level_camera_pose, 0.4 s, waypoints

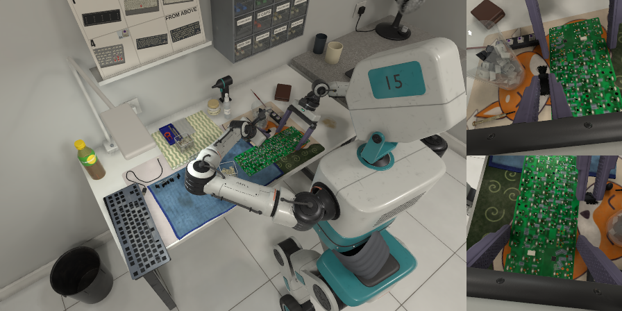R 235 1004 897, -42 86 -29, -57 0 82, 119. L 131 978 901, 46 70 54, 64 16 -75, 16. Base. Camera 1021, -1 78 62, 100 1 0
R559751474458586471443500582119 L533744475546570554564516425016 B500500500

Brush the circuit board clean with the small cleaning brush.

R559751474458586471443500582113 L543745467566569529557480420008
